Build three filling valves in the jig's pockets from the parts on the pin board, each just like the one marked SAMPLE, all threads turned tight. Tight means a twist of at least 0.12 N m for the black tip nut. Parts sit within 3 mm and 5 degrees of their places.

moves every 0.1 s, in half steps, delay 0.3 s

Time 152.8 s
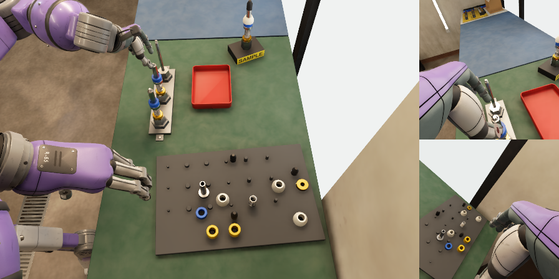C559 R456607294500600500598500518096t515488623i521606624m504606625r487607622e446587221 L453651408534594503509500400025t515481624i515426625m507456574r490460566e372619414

B500500444
B500500443
B500500452
B500500470
hold
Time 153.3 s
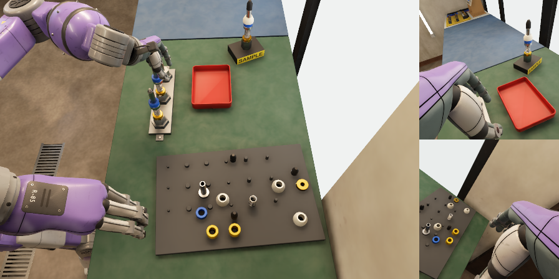C559 R456607280500600500600500504096t515488623i521606624m504606625r487607622e438587211 L468651393534594498495500400025t515481624i515426625m507456574r490460566e387619411

hold
hold
hold
hold
L518504487500510500500t500501500i500498500
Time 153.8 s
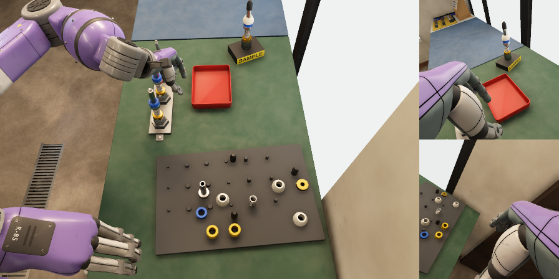C559 R456607272500600500600500497096t515488623i521606624m504606625r487607622e430587203 L476651384534594496488500401025t515481624i515426625m507456574r490460566e398619407

L536508472500522500500t500502500
L552518459500530500500i500498500
L561526455500534500500
L565532452500536500500
L565536451500538498500
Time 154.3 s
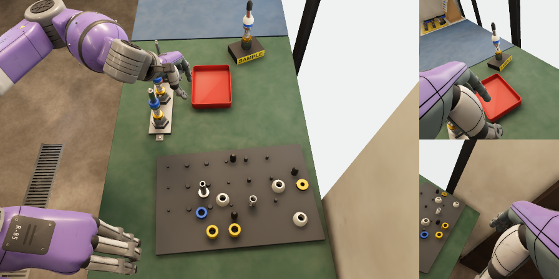C559 R456607272500600500600500497096t515488623i521606624m504606625r487607622e430587203 L481652380533594492478500402027t514482624i515424625m507456574r490460566e400620406

L563540451500538498500
L565542451500538498500
L565542451500538500500e532514476
L565542451500538500500e538512471
L565538451500538498500
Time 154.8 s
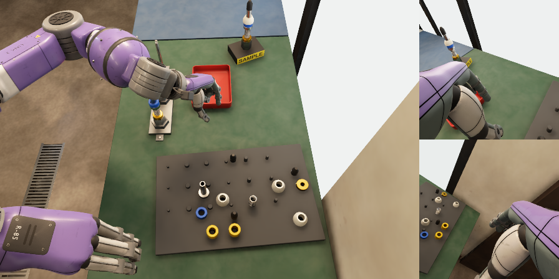C559 R456607272500600500600500497096t515488623i521606624m504606625r487607622e430587203 L497662367529594482447500415028t514483624i515424625m507456574r490460566e409625401

L567540450500538498500
L565538451500538498500
L567538450500538498500
L565536451500536498500
L565534451500536498500
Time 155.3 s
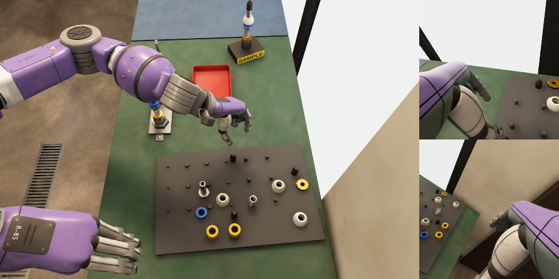C559 R456607272500600500600500497096t515488623i521606624m504606625r487607622e430587203 L514672354521594473422500438028t514483624i515424625m507456574r490460566e419629393

L567534450500538498500
L565530452500536498500
L554524458500530500500
L541516469500522500500
L525510482500514498500
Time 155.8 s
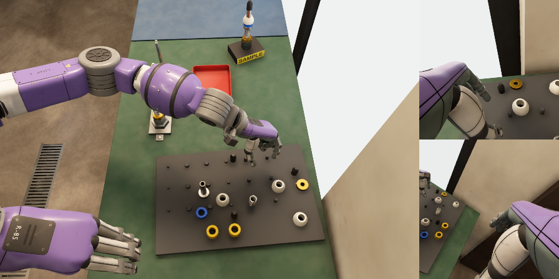C559 R456607272500600500600500497096t515488623i521606624m504606625r487607622e430587203 L532682339510594467404500471028t514483624i515424625m507456574r490460566e433634374

L513504492500508498500
L506502497
hold
hold
hold
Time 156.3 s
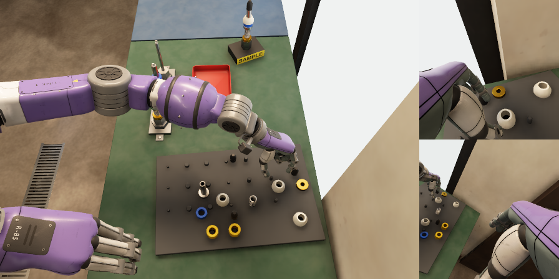C559 R456607272500600500600500497096t515488623i521606624m504606625r487607622e430587203 L538685335506594466401500483028t514483624i515424625m507456574r490460566e438634364

L502512488
L504526477
L506538475
L505540481
L501536492
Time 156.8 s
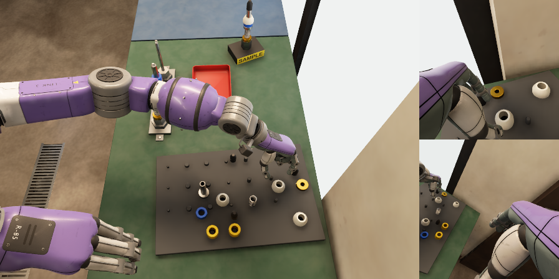C559 R456607272500600500600500497096t515488623i521606624m504606625r487607622e430587203 L539688332506594466401500483028t514483624i515424625m507456574r490460566e439636362

L500528498
L500514500
hold
hold
Lt501496500i500503500
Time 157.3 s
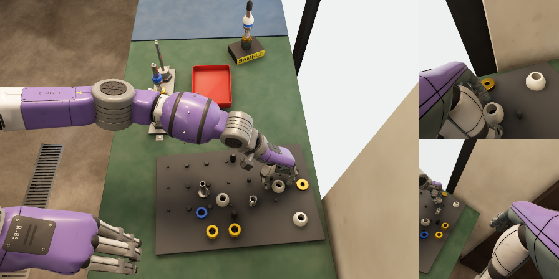C559 R456607272500600500600500497096t515488623i521606624m504606625r487607622e430587203 L539695330506594466402500483028t514483624i515424625m507456574r490460566e440639357

Lt501494500i500505500
hold
Lt500495500i500505500
Lt500496500i500505500
Lt500496500i500505500
Lt500498500i500501500
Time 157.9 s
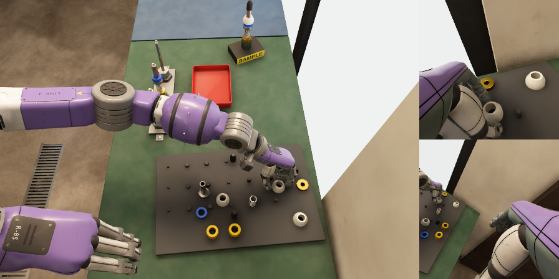C559 R456607272500600500600500497096t515488623i521606624m504606625r487607622e430587203 L539695330506594466402500483022t515478624i515428625m507456574r490460566e440639357

Lt500494499i501505499m500500498r500500498
Lm500500497r500500497
Lt500493499i501507499m500500497r500500497
Lm500500497r500500497
L500498500m500500497r500500497
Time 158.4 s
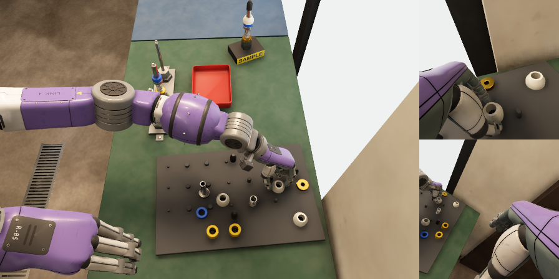C559 R456607272500600500600500497096t515488623i521606624m504606625r487607622e430587203 L539695330506594466402500483018t516476625i515430625m507456573r490460564e440639357

L500494500m500500497
L500478500e502484512
L500464500t500493498m500500497r500499499
L498458502
L491462506500504500500
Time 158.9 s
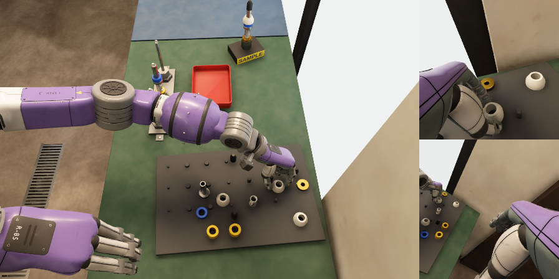C559 R456607272500600500600500497096t515488623i521606624m504606625r487607622e430587203 L539695330506594466402500483018t515476625i516431626m507456569r490460560e440639357

L476458516500510500500
L458456527500518500500
L440452539500526500500
L426448545500532500500
L423446548498534502500
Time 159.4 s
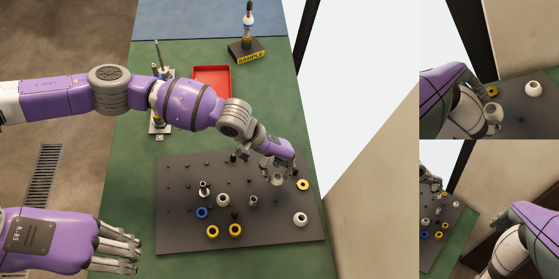C559 R456607272500600500600500497096t515488623i521606624m504606625r487607622e430587203 L536684332505594466401500487017t515476624i515431626m507456566r490459560e438634365

L419446550498534502500
L419448548498534502500e446476566
L419448550500536502500
L423448548500536500500
L423450548498534500500
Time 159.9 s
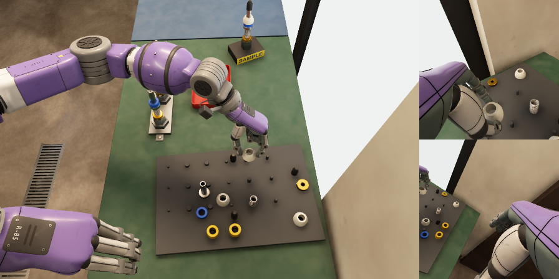C559 R456607272500600500600500497096t515488623i521606624m504606625r487607622e430587203 L516670344495594466401500515017t515476624i515431626m507456566r490459560e426631386

L421448548498534502500
L419448550500536502500
L419456550500536502500t501494499r500499499
L419464548498536502500
L428476545498532502500
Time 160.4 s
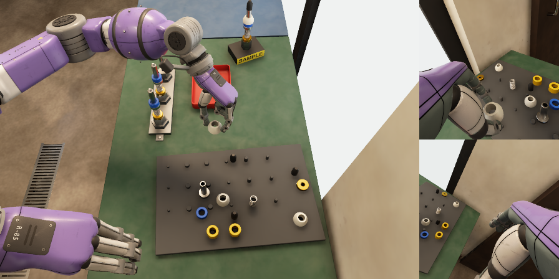C559 R456607272500600500600500497096t515488623i521606624m504606625r487607622e430587203 L495657356485594470410500544017t515476624i515431626m507456566r490459560e412625399

L443488536500526500500
L467498520500514500500
hold
L500500500498502502500
L502500500
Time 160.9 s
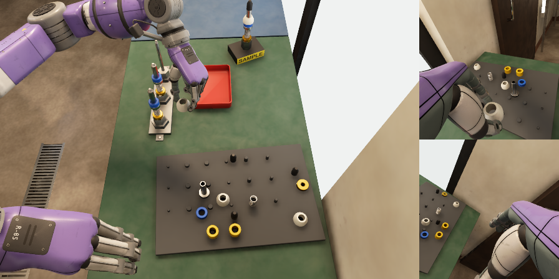C559 R456607272500600500600500497096t515488623i521606624m504606625r487607622e430587203 L477650367478594475425500566018t516476624i515431626m507456566r490458559e401622405

hold
B500500501
B500500511
B500500528
B500500546
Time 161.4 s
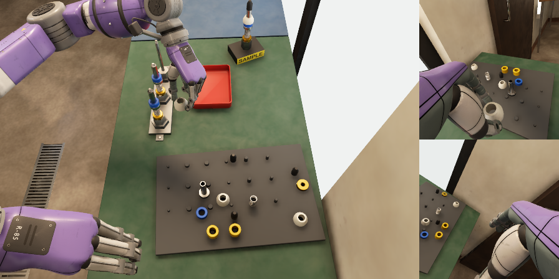C559 R456607272500600500600500497096t515488623i521606624m504606625r487607622e430587203 L477650368477594474426500567018t516476624i515431626m507456566r490458559e401622406

B500500556
B500500557
B500500548
B500500532
hold
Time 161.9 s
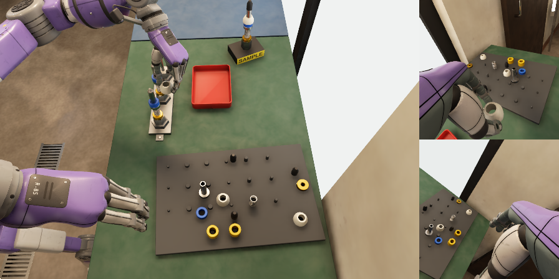C559 R457607287500600500599500511096t515488623i521606624m504606625r487607622e440587212 L465650384481594471417500556018t516476624i515431626m507456566r490458559e387622410

hold
hold
hold
hold
L497500492
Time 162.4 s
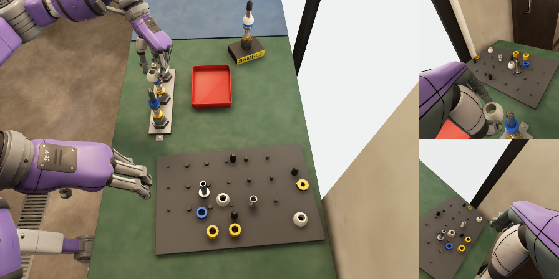C559 R456607294500600500598500518096t515488623i521606624m504606625r487607622e446587222 L457650392483594470413500550018t516476624i515431626m507456566r490458559e374622413

L491500485
L488504478
L485506474
L488508480
L491510485
L497516492
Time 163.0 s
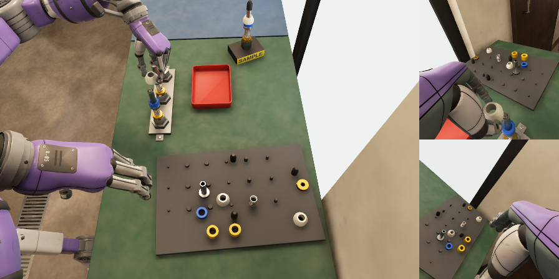C559 R456607294500600500598500518096t515488623i521606624m504606625r487607622e446587221 L456651389483594470413500550017t516476624i515431626m507456566r490458559e373622414

L498518498
L500520500
L500522500
L500526500
L500530500
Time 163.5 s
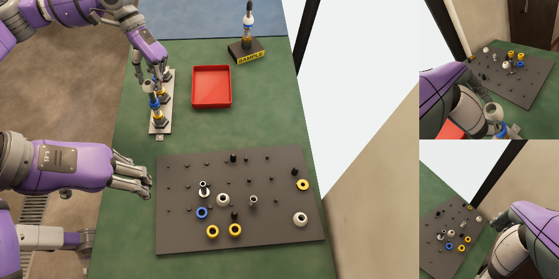C559 R456607294500600500598500518096t515488623i521606624m504606625r487607622e446587221 L454654386483594470413500550018t516476624i515431626m507456566r490458559e370622414

L500540500
L500546500
L500538500
L500526500
L500512502
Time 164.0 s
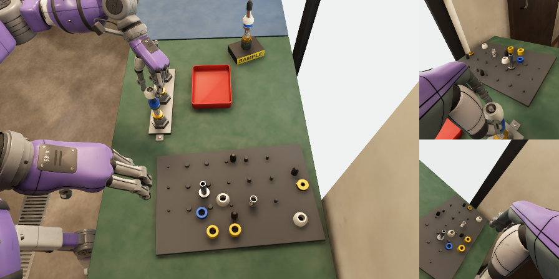C559 R456607294500600500598500518096t515488623i521606624m504606625r487607622e446587221 L454662386483594470413500550017t516476624i515431626m507456566r490458559e369624414

L500504500
hold
L500500500
Lt501495500i500505499
Lt500498500i500502500
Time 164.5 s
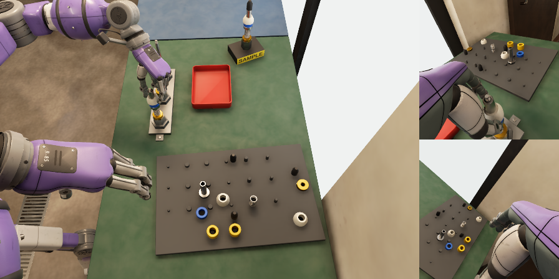C559 R456607294500600500598500518096t515488623i521606624m504606625r487607622e446587221 L454668386483594470413500550018t516476624i515431626m507456566r490458559e369625414

Lt500501500i500499500
L500500500500498500500
L500496500t500502500i501498500
L500482500500500500500t500502500i500497500
L500464500500502500500t500506500i500494500m500500501r500500501
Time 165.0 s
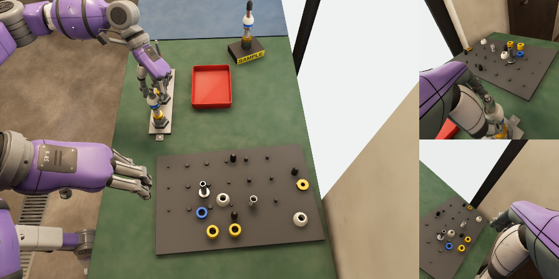C559 R456607294500600500598500518096t515488623i521606624m504606625r487607622e446587221 L454668386483594470413500550019t516477625i515430626m507456566r490458559e369625414

L500444500m500500504r500501504
L500432500m500500506r500501505
L500438500m500500506r500501505
L500458500t499500500r500501503
L500478500r500501502
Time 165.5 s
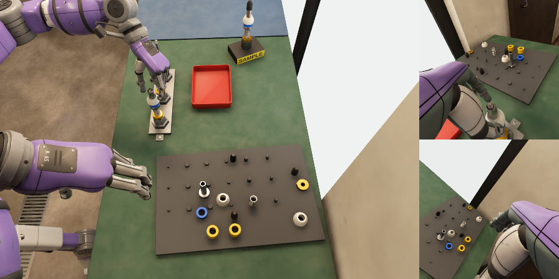C559 R456607294500600500598500518096t515488623i521606624m504606625r487607622e446587221 L454661386483594470413500550027t516482625i515424626m507456567r490458560e369624414

Lm499500501
Lr500500501
hold
B500500499
B500500490
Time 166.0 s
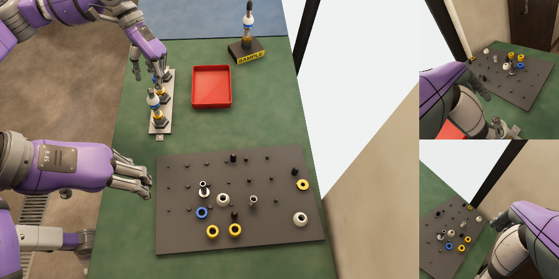C559 R456607294500600500598500518096t515488623i521606624m504606625r487607622e446587221 L454651386483594470413500550028t515483625i515423626m506456574r490460565e370622414

B500500475
B500500458
B500500443
B500500435
B500500432
B500500436
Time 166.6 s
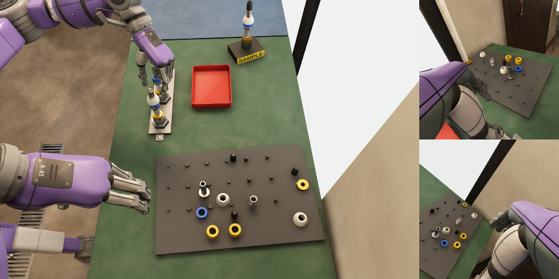C559 R457607288500600500599500512096t515488623i521606624m504606625r487607622e442587215 L460651379481594471417500555028t515483625i515423626m506456574r490460566e379622412

B500500442
B500500457
B500500474
hold
hold
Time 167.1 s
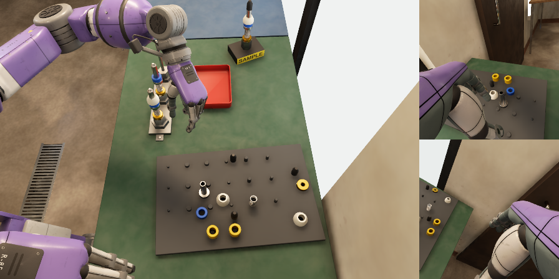C559 R454607263500600500599500489096t515488623i521606624m504606625r487607622e423587196 L478651352475594476432500573028t515483625i515423626m506456574r490460566e407622403

hold
hold
hold
L519504491500490500500
L539508481500478500500
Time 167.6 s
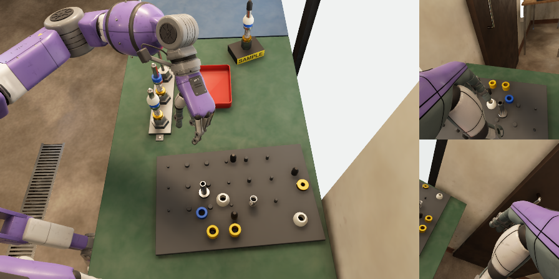C559 R453607259500600500599500484096t515488623i521606624m504606625r487607622e419587193 L481651346474594478435500576028t515483625i515423626m506456574r490460566e412622400

L556518472500468500500
L562526469500464500500
L565534467500462500500
L567538464500462498500
L567540466500462498500
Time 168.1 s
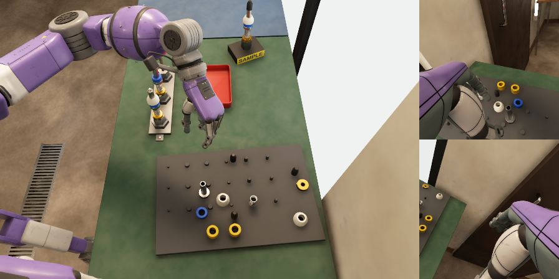C559 R453607259500600500599500484096t515488623i521606624m504606625r487607622e419587193 L488653342477594474426500567028t515483625i515423626m506456574r490460566e416624398

L565542467500462498500
L565542467502462500500
L565540465502462500500e536512463
L567540464500460498500
L567538466500460498500
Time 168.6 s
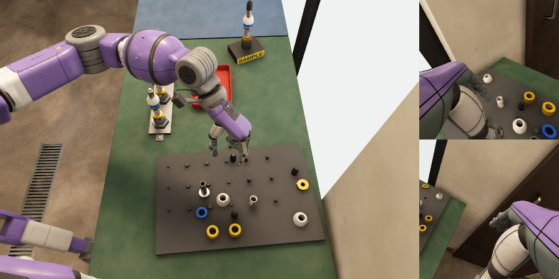C559 R453607259500600500599500484096t515488623i521606624m504606625r487607622e419587193 L506663333487594468407500538028t515483625i515423626m506456574r490460566e424629391

L567538466502462498500
L569538464502460498500
L565536465500462498500
L565536465500462500500
L567534464502460500500
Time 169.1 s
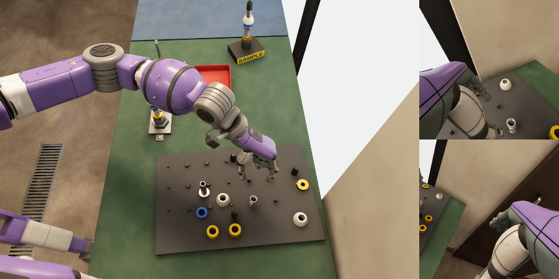C559 R453607259500600500599500484096t515488623i521606624m504606625r487607622e419587193 L525674323499594466400500501028t515483625i515423626m506456574r490460566e437634376

L567532464502460500500
L557526468502466498500
L545520476502474498500
L528512487502484498500
L515506493500490500500
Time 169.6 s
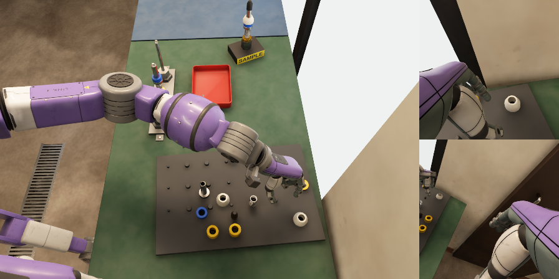C559 R453607259500600500599500484096t515488623i521606624m504606625r487607622e419587193 L541682315509594467404499470028t515483625i515423626m506456574r490460566e445636358

hold
hold
hold
L506512487
L512526476
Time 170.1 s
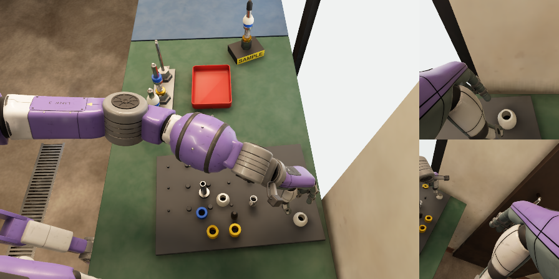C559 R453607259500600500599500484096t515488623i521606624m504606625r487607622e419587193 L548685312514594469410499457028t515483625i516423626m506456574r490460566e449636345

L511536472
L509540482
L505536491
L502528498
L500516500
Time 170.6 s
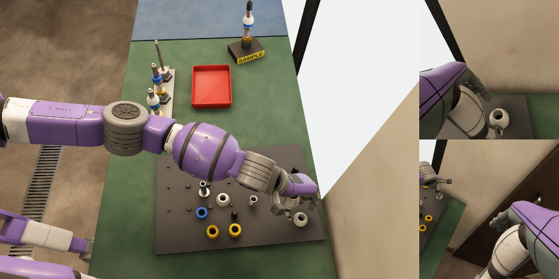C559 R453607259500600500599500484096t515488623i521606624m504606625r487607622e419587193 L550690308514594469409499458028t515483625i516423626m506456574r490460566e450636338

hold
hold
Lt500497500i499504500
Lt500494500i499506500
Li500506500
Lt500495500i500508500
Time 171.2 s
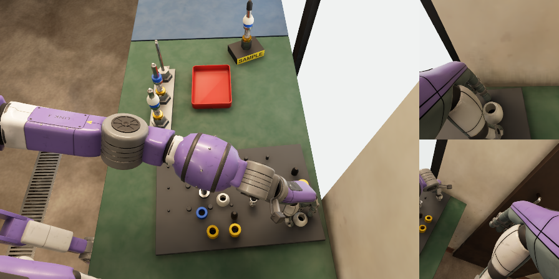C559 R453607259500600500599500484096t515488623i521606624m504606625r487607622e419587193 L551695307514594469409500458028t515483625i516423626m506456574r490460566e450637332

Lt500495500i500508500
Lt500495499i500508499
Lt500498499i500505498
Lt501494499i501509498m500500498r500500498
Lt501493499i501508498m500500497r500500497
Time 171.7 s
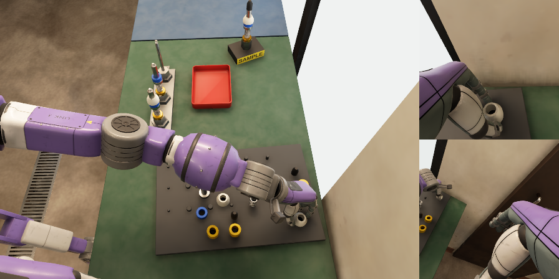C559 R453607259500600500599500484096t515488623i521606624m504606625r487607622e419587193 L551695307514594469409500457019t515477625i515430626m506456574r490460566e450637332

Lt500495499i500505499
Lm500500497r500500497
L500498500m500500497
L500494500i501505499r500499498
L493482507500498500500
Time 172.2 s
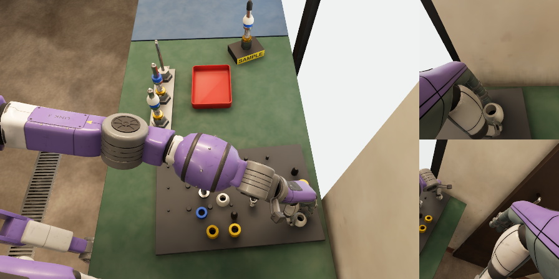C559 R453607259500600500599500484096t515488623i521606624m504606625r487607622e419587193 L551695307514594469409500457018t515477625i515432626m506456571r490460563e450637332

L484468513500496500500e497498563
L467456530500488500500
L450446543500482500500
L436442555500478500500
L429438561500476500500t501494499
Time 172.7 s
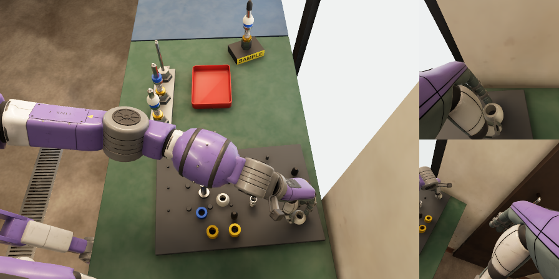C559 R453607259500600500599500484096t515488623i521606624m504606625r487607622e419587193 L549692308515594469410500456018t515478624i515432626m506456568r490459561e449638339

L426440563500474500500t501493499i500506499m500500499r500500499
L424440566498472502500e463478583
L424442566498472502500e464474575
L422442568500472502500m500500499r500500499e461474569
L422446568500474502500e460478562
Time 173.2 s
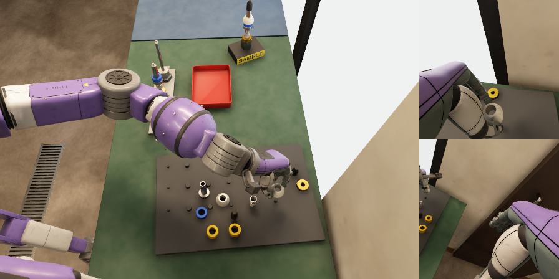C559 R453607259500600500599500484096t515488623i521606624m504606625r487607622e419587193 L533677322522594473421501439018t515478624i515432626m506456568r490459561e442636365

L421446570500472502500e457474560
L421452570500470502500
L420454568498472502500
L419456571498470502500
L419460571500470502500
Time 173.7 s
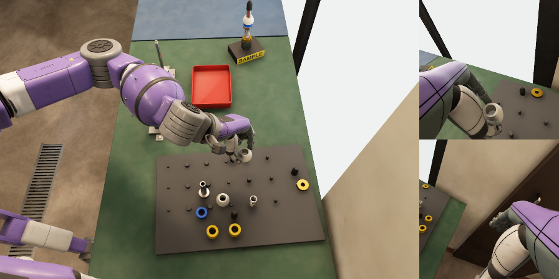C559 R453607259500600500599500484096t515488623i521606624m504606625r487607622e419587193 L513663340528594479439501421018t515477624i515432626m506456567r490459559e431630384

L421468570500470502500
L422476568500472502500
L437486557500476502500
L452492543500482502500
L475498522t500494499
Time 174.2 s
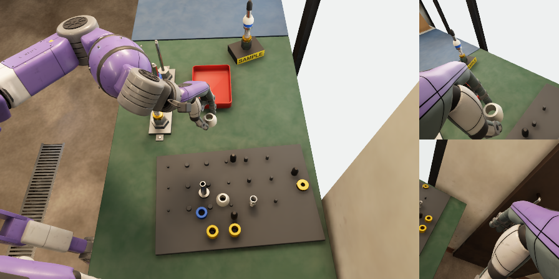C559 R453607259500600500599500484096t515488623i521606624m504606625r487607622e419587193 L490652360533594488464500407018t515477624i515432626m506456567r490459559e415623399

L491500508t500495499i501506499
Lm500500501r500500501
L502500500500498500500
Li501505499
hold
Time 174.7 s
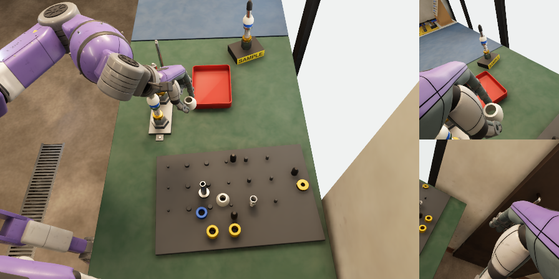C559 R453607259500600500599500484096t515488623i521606624m504606625r487607622e419587193 L481650368533594491474500404018t515477624i515432626m506456567r490459559e409620402

hold
B500500507
B500500522
B500500540
B500500555
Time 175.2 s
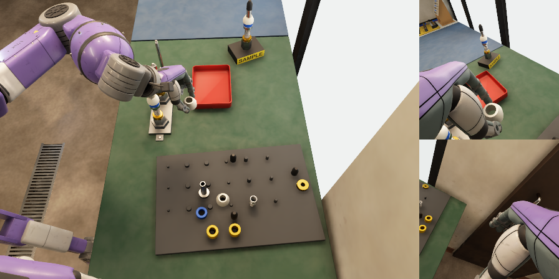C559 R453607259500600500599500484096t515488623i521606624m504606625r487607622e419587193 L481650368533594492474500403018t515477624i515432626m506456567r490459560e410621402

B500500564
B500500568
B500500565
B500500557
B500500544
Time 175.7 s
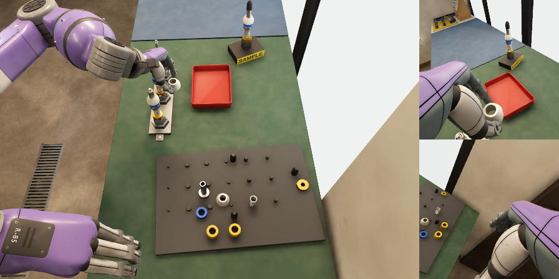C559 R456607274500600500600500499096t515488623i521606624m504606625r487607622e432587204 L468650387534594497489500401018t515477624i515432626m506456567r490459560e392621409

L500500498 B500500528
B500500510
hold
hold
hold
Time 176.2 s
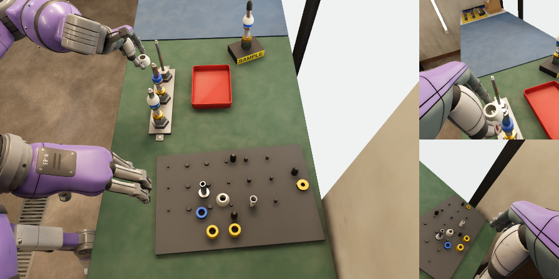C559 R456607294500600500598500518096t515488623i521606624m504606625r487607622e446587221 L447650406534594503508500400018t515477624i515432626m506456567r490459560e368620414

hold
L507500503
L515500506
L522504510
L524508512
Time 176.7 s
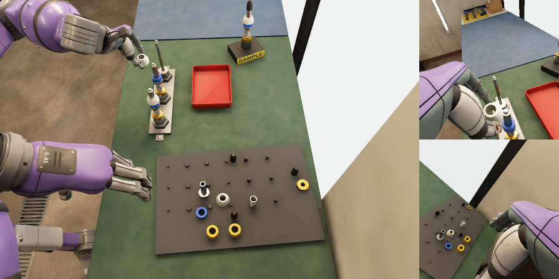C559 R456607294500600500598500518096t515488623i521606624m504606625r487607622e446587221 L447650406534594503508500400018t515477624i515432626m506456567r490459560e368621414

L520510511t502495500
L513510506
L507514503
L502518502
L500520500
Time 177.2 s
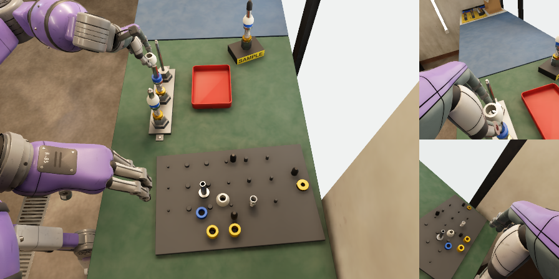C559 R456607294500600500598500518096t515488623i521606624m504606625r487607622e446587221 L452652409534594503508500400018t515478625i515432626m506456567r490459560e371622414

L500522500
L500526500
L500530500t499494499
L498540500
L500544500
